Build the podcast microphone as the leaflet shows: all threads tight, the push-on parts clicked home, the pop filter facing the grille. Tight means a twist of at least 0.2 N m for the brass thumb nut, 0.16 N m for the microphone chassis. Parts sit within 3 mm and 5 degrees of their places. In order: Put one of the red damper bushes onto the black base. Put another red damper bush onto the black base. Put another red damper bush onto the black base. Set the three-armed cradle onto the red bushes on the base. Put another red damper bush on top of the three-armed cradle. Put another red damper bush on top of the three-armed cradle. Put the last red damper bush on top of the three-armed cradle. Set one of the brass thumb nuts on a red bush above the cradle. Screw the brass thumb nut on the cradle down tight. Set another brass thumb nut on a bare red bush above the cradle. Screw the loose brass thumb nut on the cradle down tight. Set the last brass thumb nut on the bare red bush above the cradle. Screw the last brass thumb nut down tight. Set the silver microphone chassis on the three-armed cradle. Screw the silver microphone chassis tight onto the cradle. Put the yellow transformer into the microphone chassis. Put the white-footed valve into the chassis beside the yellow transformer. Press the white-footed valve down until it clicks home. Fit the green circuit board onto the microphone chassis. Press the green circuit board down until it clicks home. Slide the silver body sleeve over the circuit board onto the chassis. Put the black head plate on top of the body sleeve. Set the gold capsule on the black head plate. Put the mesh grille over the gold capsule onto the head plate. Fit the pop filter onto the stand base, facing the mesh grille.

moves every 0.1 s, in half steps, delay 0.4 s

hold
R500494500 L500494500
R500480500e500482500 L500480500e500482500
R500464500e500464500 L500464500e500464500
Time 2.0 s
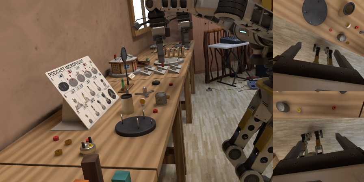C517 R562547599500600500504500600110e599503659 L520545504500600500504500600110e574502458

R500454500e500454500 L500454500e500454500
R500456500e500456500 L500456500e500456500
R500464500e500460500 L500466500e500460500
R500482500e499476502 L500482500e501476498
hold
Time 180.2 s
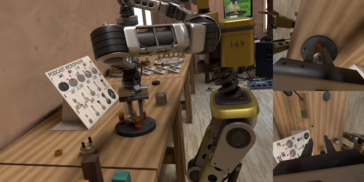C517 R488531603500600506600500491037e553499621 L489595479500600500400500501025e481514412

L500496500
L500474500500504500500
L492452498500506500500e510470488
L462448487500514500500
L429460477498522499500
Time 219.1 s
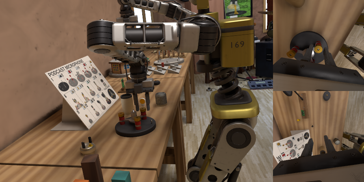C517 R488531603500600506600500491037e553499621 L495595501500600500598500481035e474511439

L500500500500394500500
L500500500500394500500
L500500500500394500500
L500500500500394500500
L500500500500394500500e500504500
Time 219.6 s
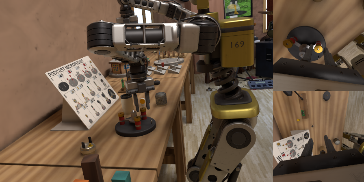C517 R488531603500600506600500491037e553499621 L495594501500600500595500531035e474512439

L500500500500394500500
L500502500500394500500
L500502500502394501500
L500500500500394500500e499502496
L500498500500394500500
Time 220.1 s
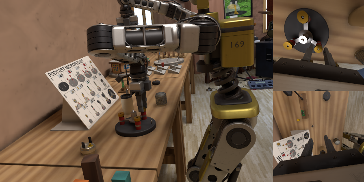C517 R488531603500600506600500491037e553499621 L495594501500600500527500596035e473513438

L500500500500394500500
L500500500500394500500
L500500500500392500500
L500500500500392500500e501508498
L500500500500394500500
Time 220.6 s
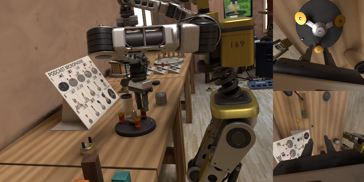C517 R488531603500600506600500491037e553499621 L495595501500600500435500576035e473515437

L500500500500394500500
L500500500500394500500e500504500
L500500500500394500500
L500500500500394500500
L500500500500394500500
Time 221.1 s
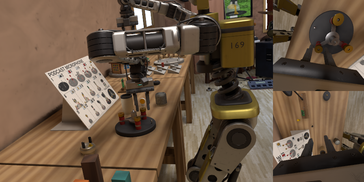C517 R488531603500600506600500491037e553499621 L495595501500600500401500488035e473518436

L500500500500394500500
L500500500500394500500e501508498
L500500500500394500500
L500502500500394500500
L500502500500400500500
